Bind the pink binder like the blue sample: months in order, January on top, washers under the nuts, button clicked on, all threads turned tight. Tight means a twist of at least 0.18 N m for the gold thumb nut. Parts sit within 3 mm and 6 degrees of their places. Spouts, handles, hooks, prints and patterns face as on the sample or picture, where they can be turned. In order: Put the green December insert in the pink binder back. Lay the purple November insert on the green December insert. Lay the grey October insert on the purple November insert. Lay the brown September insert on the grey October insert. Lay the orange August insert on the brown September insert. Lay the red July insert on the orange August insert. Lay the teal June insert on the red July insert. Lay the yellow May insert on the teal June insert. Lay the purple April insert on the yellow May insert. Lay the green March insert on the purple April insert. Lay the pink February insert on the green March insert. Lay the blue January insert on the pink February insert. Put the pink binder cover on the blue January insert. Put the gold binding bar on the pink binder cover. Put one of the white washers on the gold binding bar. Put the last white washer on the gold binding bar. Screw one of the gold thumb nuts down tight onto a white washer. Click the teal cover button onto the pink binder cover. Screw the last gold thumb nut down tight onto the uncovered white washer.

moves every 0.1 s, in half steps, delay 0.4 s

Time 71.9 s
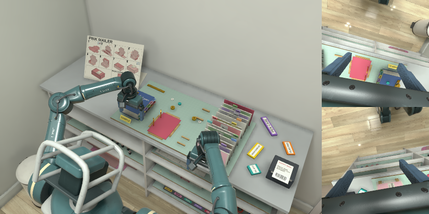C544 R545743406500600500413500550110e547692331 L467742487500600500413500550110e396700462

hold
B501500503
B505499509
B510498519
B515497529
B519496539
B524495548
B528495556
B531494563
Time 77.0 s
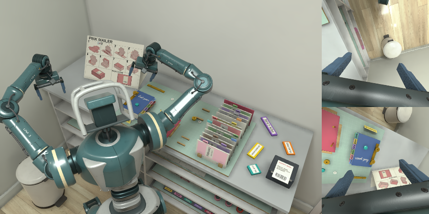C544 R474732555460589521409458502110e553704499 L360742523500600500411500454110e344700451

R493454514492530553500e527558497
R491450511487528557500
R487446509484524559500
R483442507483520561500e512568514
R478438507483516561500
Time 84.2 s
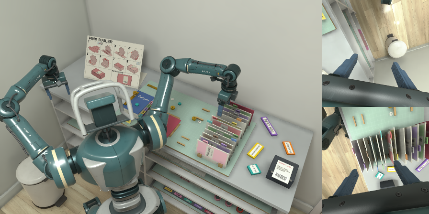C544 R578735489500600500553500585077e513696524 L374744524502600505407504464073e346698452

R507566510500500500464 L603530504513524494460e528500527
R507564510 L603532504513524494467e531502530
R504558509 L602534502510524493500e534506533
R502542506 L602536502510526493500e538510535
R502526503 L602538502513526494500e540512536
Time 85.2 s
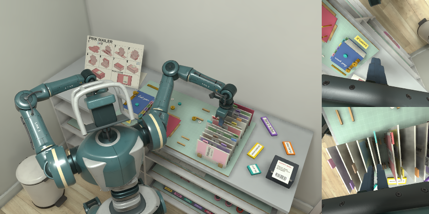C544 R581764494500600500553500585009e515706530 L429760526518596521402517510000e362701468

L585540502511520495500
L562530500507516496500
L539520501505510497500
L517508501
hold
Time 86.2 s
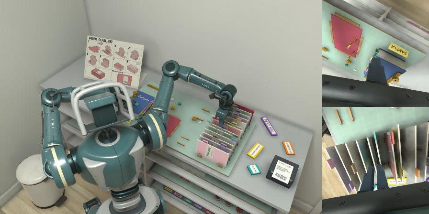C544 R581764494500600500553500585009e515705530 L462775527532591527410520539000e379709479

R508536487
R507542486
R508542490
R507536493
R507534496e512502497
R505532497
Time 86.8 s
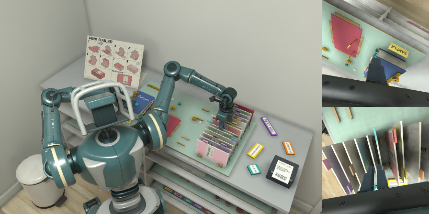C544 R582770492500600500553500585009e519707530 L462775527532591527410520539000e378709480

R503518498
hold
R500500500
R500500500500500500491
hold
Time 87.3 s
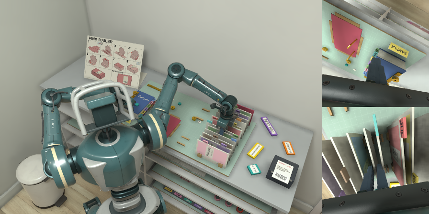C544 R584779490500600500553500585009e522708530 L462775527532591527410520539000e378709480

hold
hold
hold
hold
R498484501
R497466502
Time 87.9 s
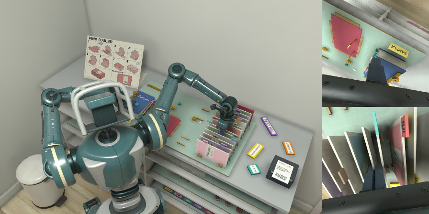C544 R584779490500600500553500585003e522709530 L462775527532591527410520539000e378709480

R495436503
R493412504
R492396506
R492394506e478470488
R492398506e483468485 Le503496498
R492406506e488472486
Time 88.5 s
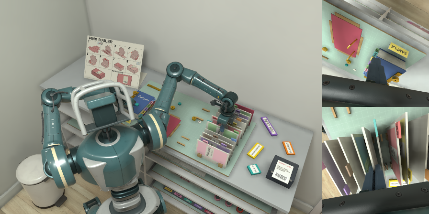C544 R583767491500600500553500585003e519706530 L462775527532591527410520539000e378709480

R488430508499504503500e492482491
R481456510498508508500
R469472515497514517500
R457476519495522522500e488490496
R449478524495526525500e480474487
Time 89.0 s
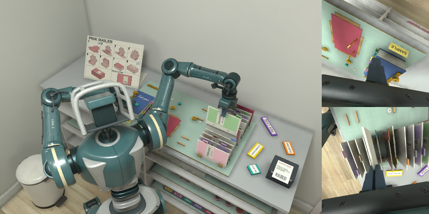C544 R581742492499600500554501584003e515699527 L462775527532591527410520539000e379709479

R444482525494526528500e474464479
R443490526495526529500e474466479
R443500526495526529500e474470479
R441506527494526528500e475472480
R442512529494528528500e477472479
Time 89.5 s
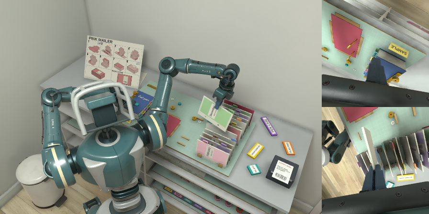C544 R569736497480598497568516572003e510695524 L462775527532591527410520539000e379709479

R444518527494528528500e483474478
R447524525494526528500e489476476 L500500500
R449530524494526528500e495476474
R451534523494528528500e501476473
R455536522494528528500e508478473
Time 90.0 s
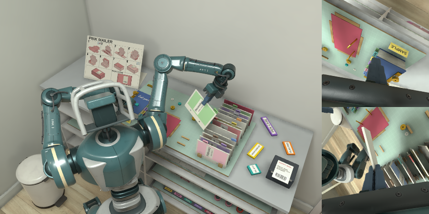C544 R554738504455589500576538552003e504687519 L462775527532591527410520539000e379709479

R457538521494526528500e512490485
R458540520494526528500e516500495
R461542521494528528500e522498490
R463540520494528528500e526500495
R463540520494526528500e526510507
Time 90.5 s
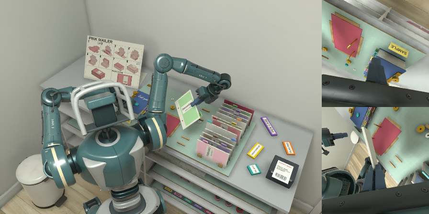C544 R541747510435576509574560531003e505682513 L462775527532591527410520539000e379709479

R465542520493526526500e527518516
R467542519493528526500
R467542519494528528500e537516505
R467542519494528528500e546508486
R465540520494526528500e546510486
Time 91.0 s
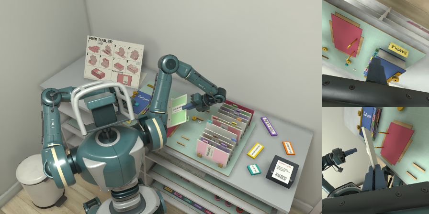C544 R531758516422558523562578510003e512684514 L462775527532591527410520539000e379709479

R465540520496526527500e544520497
R468540521495526525500e542526506
R472536519494524523500
R478526514495518518500
R485518510498512511500
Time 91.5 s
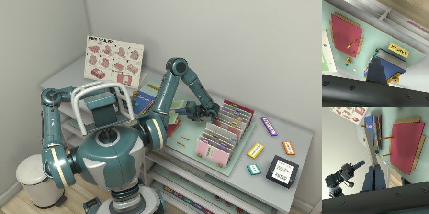C544 R522769521417539540540591492003e523689513 L462775527532591527410520539000e379709479

R493508504499506506500
hold
hold
R500504500
R498510501502500499500
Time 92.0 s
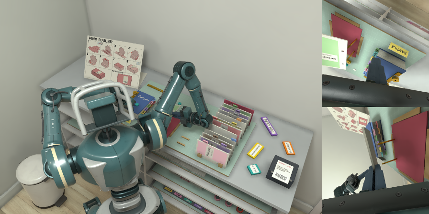C544 R516776524419529551525596484003e530694514 L462775527532591527410520539000e379709479

R498514501
R498516501
R500514500499500498500
R498514501497500495500
R497512499497500495500
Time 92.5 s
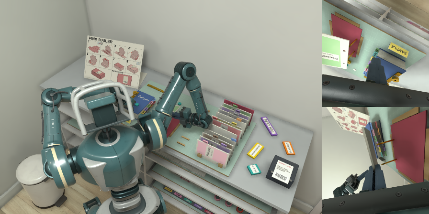C544 R516778524419529551525596485003e531695515 L462775527532591527410520539000e379709479

R497512499497500495500
hold
hold
hold
R501510502498500497500
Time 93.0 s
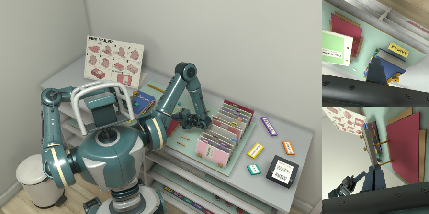C544 R516781524421533551528594483003e531696516 L462775527532591527410520539000e379709479

R498522501494500492519
R497534499490500485500
R499542498487498480500
R502542496486498478500
R504540495485500481500
R506540494486500483500
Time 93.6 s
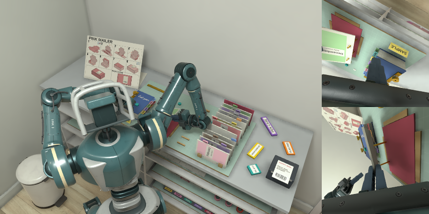C544 R515785525422538550533592480014e530697517 L462775527532591527410520539000e379709479

R508540494489500483500
R515530490490500485500
R520516487492500488494
R523502485495498489500e494494499
R522490483498494489500
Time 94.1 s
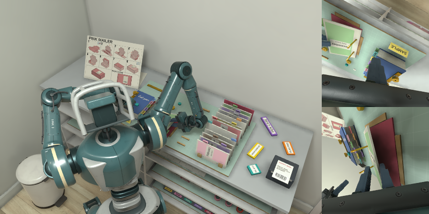C544 R516796524430557543548582469022e526698521 L462775527532591527410520539000e379709479

R516474480501484487500
R511462481502476484500
R510452479502472482500
R515448476504470481500
R520450472506468480500
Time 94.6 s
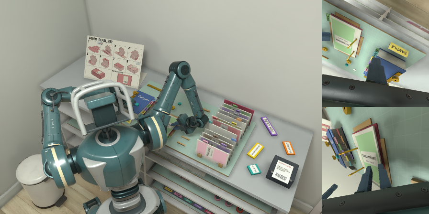C544 R522797520436566539558575468016e522697522 L462775527532591527410520539000e379708479

R522452471504466481500
R523456470504466481500
R527458468504468481500e468478480
R528462467504468481500
R530464466504466481500
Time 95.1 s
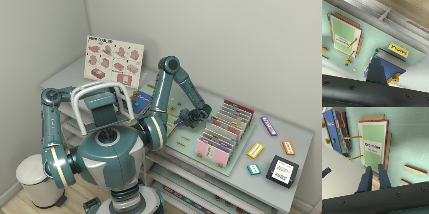C544 R526784513440576525577563489016e508689520 L462775527532591527410520539000e379709479

R533468466506466480500
R535470465506468480500
R538472463504468481500e490482481
R541472461503468479500e495480477
R545474459503468479500e497488485
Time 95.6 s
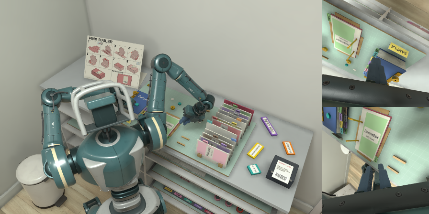C544 R534774505450586511586548516016e500684515 L462775527532591527410520539000e379709479

R545476459504468481500e498500501
R545480459504468481500e502506506
R546484460505468478500e504508509
R545488459505466478500e508508509
R546492460504466481500e513508508
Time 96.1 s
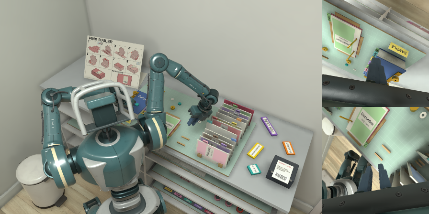C544 R544766494465594502585531543016e499681511 L462775527532591527410520539000e379709479

R546498460504468481500e518504502
R546504460503468479500e523504502
R546508460503468479500e526498492
R542512463504472481500e528496489
R532510472503480486500e523500492
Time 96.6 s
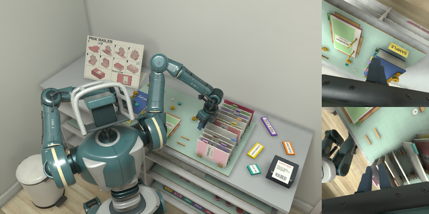C544 R557763484483599499572513568016e502682513 L462775527532591527410520539000e379709479

R520506482502486492500e514502500
hold
hold
R500500500
hold
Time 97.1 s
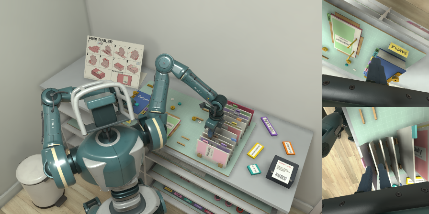C544 R567765475498600500555501583016e508682511 L462775527532591527410520539000e379709479

R502502499
R502508496
R507518493
R515534490
R518546488501498497500e543514500
R517550489e545524511
